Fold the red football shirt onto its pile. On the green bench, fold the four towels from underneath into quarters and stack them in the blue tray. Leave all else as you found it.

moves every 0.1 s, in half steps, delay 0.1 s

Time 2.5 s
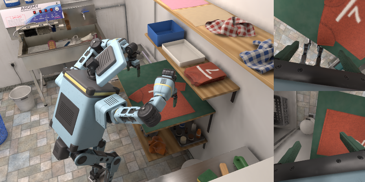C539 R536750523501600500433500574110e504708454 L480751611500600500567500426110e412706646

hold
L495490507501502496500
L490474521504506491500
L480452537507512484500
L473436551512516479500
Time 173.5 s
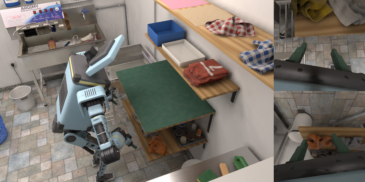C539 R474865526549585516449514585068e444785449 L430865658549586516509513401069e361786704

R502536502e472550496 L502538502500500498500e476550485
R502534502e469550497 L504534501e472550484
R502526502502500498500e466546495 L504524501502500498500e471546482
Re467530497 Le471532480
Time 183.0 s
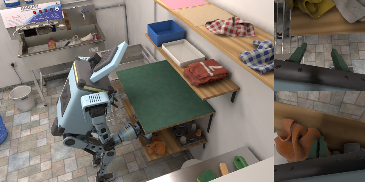C539 R505887546526596493436523573004e426837512 L431875658550585516509513401069e352800698

R454474476518502488500
R453480474518504490500
R453482472518504490500
R453482472518504490500
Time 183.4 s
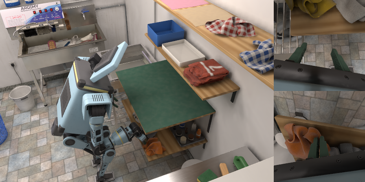C539 R495881541535594505439519577004e410836503 L431875658550585516509513401069e352800698

R452480470516504490500
R452480468514504497500
R451480466512504506500
R453478465509506512500e463478473
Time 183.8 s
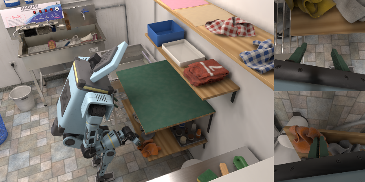C539 R484877534540591514442513580004e395830493 L431875658550585516509513401069e352800698

R456478467510506516500e470480478
R463482471507504515500e479484478
R473488479505502511500
R485494489
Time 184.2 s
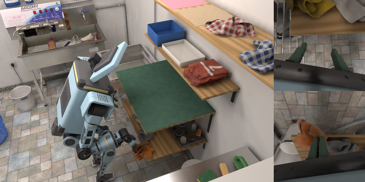C539 R475872528531593519444502582004e388826488 L431875658550585516509513401069e352800698

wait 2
R500500500
hold
R500494500502502500500e503494495 L502494500e490500492
R502482500e507484486 L502484502e482494484
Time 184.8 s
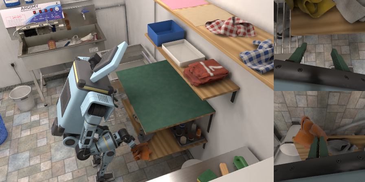C539 R474872527530594519444501583004e387825486 L431875658550585516509514401069e352800698

R502470500e510472481 L500472500e480482482
R502460500e510462481 L502460502500500498500e480472482
R502452502e511458483 L502450502e480468482
R502444502500500500500e513458483 L502444502e482466484
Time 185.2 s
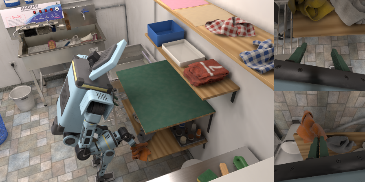C539 R475865527530593519444501583004e389819483 L432868658551585516509513401069e348797695

R502450502e509460486 L502450500502500500500e487468487
R502456500e506458490 L502456500e489468486
R502458500e504456491 L500458502e489464486
R502454502502500500500e504454491 L502452502e487462487
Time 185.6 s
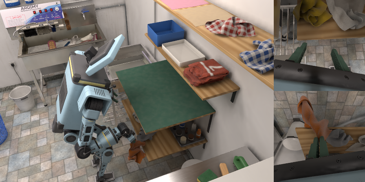C539 R475854527531593519444501583004e391810480 L433857658551584517509514401069e344789692

R500454502e504454491 L502454500500500498500e489462486
R500454500e504456491 L500456500e489464486
R502456500e505458493 L500458502e489466486
R502460500500502500500e503458493 L502458502e491466486
